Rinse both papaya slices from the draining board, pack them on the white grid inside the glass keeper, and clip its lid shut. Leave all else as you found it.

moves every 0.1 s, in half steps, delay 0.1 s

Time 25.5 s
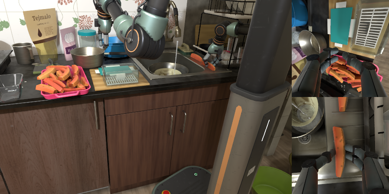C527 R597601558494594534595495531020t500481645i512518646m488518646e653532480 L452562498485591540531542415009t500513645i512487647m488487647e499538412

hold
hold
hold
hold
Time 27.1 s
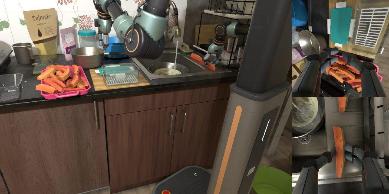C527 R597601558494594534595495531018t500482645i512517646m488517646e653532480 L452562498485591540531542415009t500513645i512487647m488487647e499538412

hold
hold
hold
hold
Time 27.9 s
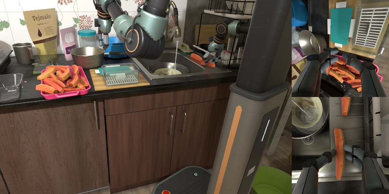C527 R595597558489592538594496535017t500483644i512516646m488517646e654531479 L452562498485591540531542415009t500513645i512487647m488487647e499538412

R442480485538466527500
R436486500538466527500
R429496526532466524500
R425506551526466523500
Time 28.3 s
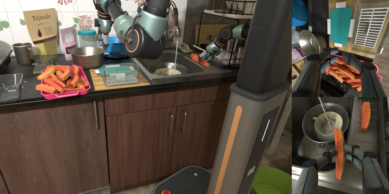C527 R582593556463576553583502556017t500483644i512516646m488517646e655529468 L452562498485591540531542415009t500513645i512487647m488487647e499538412

R427510568521468520500
R432512572517472518500
R438510569518474517500
R445508561517478516500
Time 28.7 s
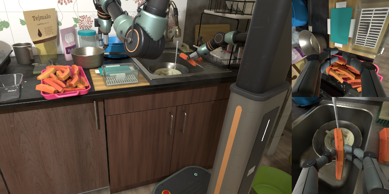C527 R566596570442561553569503572017t500483644i512516646m488517646e648534477 L452562498485591540531542415009t500513645i512487647m488487647e499538412

R452506551516482513500
R463504539513486509500
R479502523508490506500
R491500509
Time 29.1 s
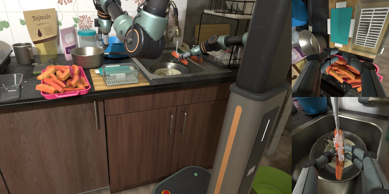C527 R557597580431551551560500580017t500483644i512516646m488517646e639538488 L452562498485591540531542415009t500513645i512487647m488487647e499538412

hold
R499496497
R498496499t500505499i500497499m500495499
Rm500497500
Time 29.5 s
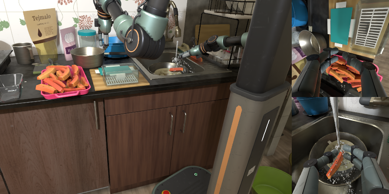C527 R556597581430550551559500581010t500487643i512514645m488513645e638538490 L452562498485591540531542415009t500513645i512487647m488487647e499538411

R497500501t500495503i500502502m500503502
Rt500500503i500499502m500499502
Rm500498501
Rt500504500i500495500m500496500
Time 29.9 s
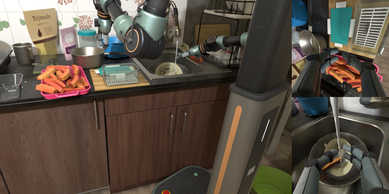C527 R555597581430550551559500581011t500486646i512514647m488513647e637538490 L452562498485591540531542415009t500513645i512487647m488487647e499538411

Rt500506500i500494500m500495500
Rt500506500m500495500
Rt500505500i500495500m500495500
Rt500501500i500499500m500499500
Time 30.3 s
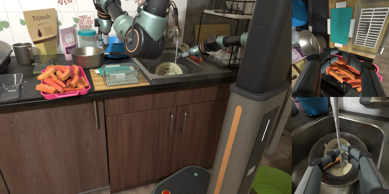C527 R555597581430550551559500581000t500492646i512508647m488508647e637538490 L452562498485591540531542415009t500513645i512487647m488487647e499538411

Rt500504498i500496499m500497499
Rt500507497i500494498m500495498
Rt500508496i500493497m500494497
Rt500506497i500495498m500495498
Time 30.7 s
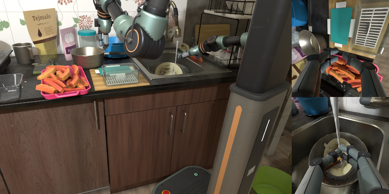C527 R555597581430550551559500581000t500496644i512505646m488505646e637538490 L452562498485591540531542415009t500513645i512487647m488487647e499538411

Rt500501500i500499500m500499500
Ri500499500
hold
Ri500498499
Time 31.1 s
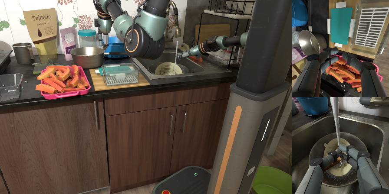C527 R555597581430550551559500581000t500496645i512505647m488505646e637538490 L452562498485591540531542415009t500513645i512487647m488487647e499538411

Rt500502499m500498499
hold
hold
hold
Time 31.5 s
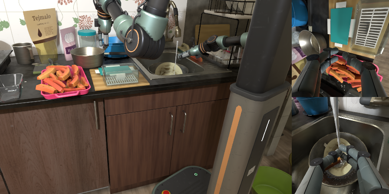C527 R555597581430550551559500581000t500496645i512505646m488505646e637538490 L452562498485591540531542415009t500513645i512487647m488487647e499538411

hold
hold
hold
hold
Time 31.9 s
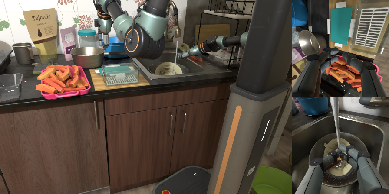C527 R555597581430550551559500581000t500496645i512505646m488505646e637538490 L452562498485591540531542415009t500513645i512487647m488487647e499538411

hold
hold
hold
hold
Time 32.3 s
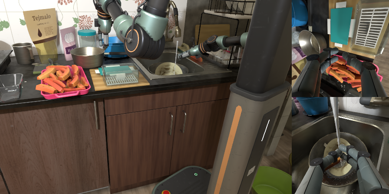C527 R555597581430550551559500581000t500496645i512505646m488505646e637538490 L452562498485591540531542415009t500513645i512487647m488487647e499538411

hold
hold
hold
hold
